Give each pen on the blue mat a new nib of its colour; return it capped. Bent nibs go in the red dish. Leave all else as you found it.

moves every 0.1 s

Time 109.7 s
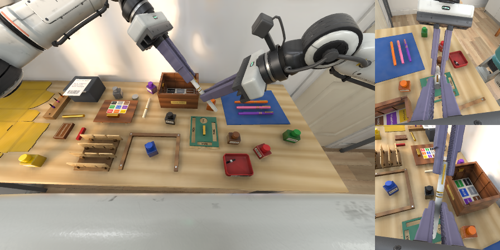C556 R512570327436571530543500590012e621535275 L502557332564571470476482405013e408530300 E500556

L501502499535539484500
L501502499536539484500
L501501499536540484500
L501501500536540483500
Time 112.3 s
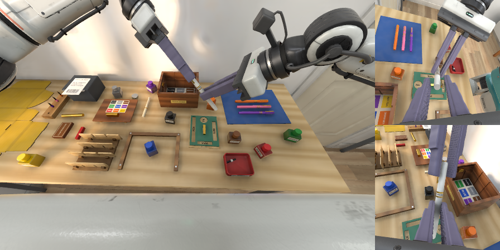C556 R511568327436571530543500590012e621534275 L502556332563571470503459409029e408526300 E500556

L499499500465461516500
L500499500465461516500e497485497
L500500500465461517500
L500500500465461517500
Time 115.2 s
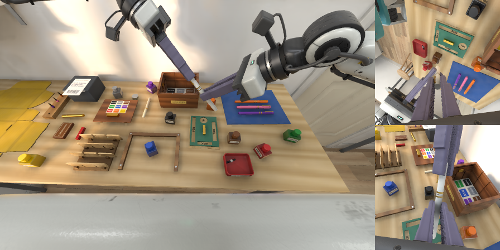C556 R511569327436571530543500590012e621535275 L502556332564571470488548587013e410503295 E500556

L500501500534538483500
L500501500535539483500
L500500500535539483500
L500500500535539483500
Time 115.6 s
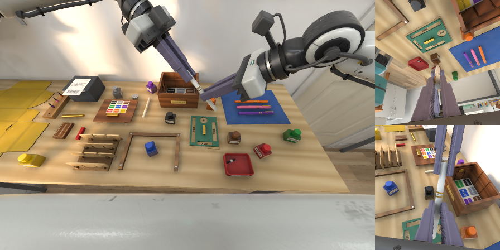C556 R511569327436571530543500590012e621535275 L502557332564571469548495588013e408511297 E500556

L500500500535539483500e497510501
L500500500535539483500
L500500500535539484500
L500500500535539483500
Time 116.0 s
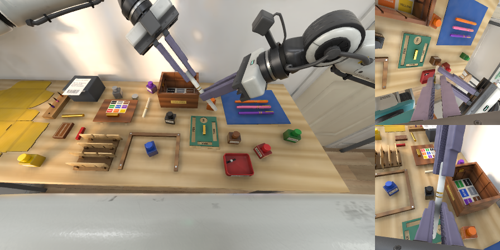C556 R511569327436571530543500590012e621535275 L502556332563571470577445531013e408515298 E500556

L500500500535539483500
L500501499535539483500
L500500500535539483500
L500500500535539483500
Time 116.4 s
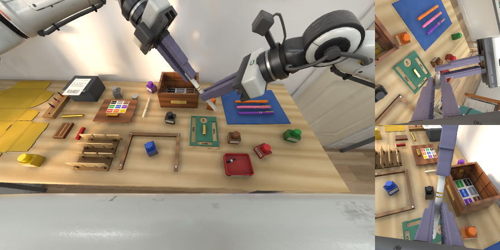C556 R511569327436571530542500591012e621535275 L502557332564571470561430464013e407522299 E500556

L500500500535539484500
L500500500535539484500
L500500500534539483500
L500501500534539483500
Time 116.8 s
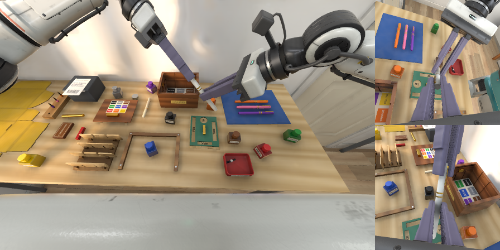C556 R511569327436571530543500590012e621535275 L502557332564571470499461408013e408528300 E500556

L500500500535539483500e500508500
L500500499535539483500
L500500499535539484500
L500501500535539484500
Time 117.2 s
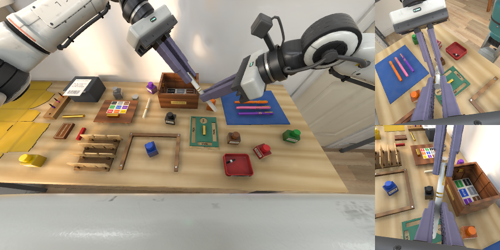C556 R511570327436571531543500590013e621535275 L502557332564571470443517420013e409532300 E500556

L500500500535540483500
L500500500536540483500
L500500500536540483500
L500500499528531487500
